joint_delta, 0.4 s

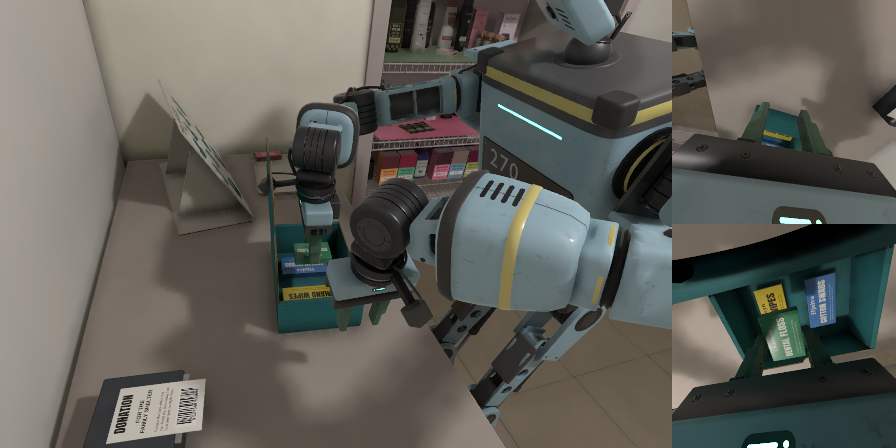R joints 94 9 -77 75 76 -99 70, 521 -18 988, 0 -2 -100, -11 -99 2, 48. L joints 120 42 -109 97 -74 71 -39, 504 196 1018, 0 -18 -98, 100 1 0, 40. Torso joints 482. Base. Camera 684 559 1459, -28 -78 -56, -95 29 7

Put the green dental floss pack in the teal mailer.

R488468490460480522490497 L500500500500500500500500 B500500500
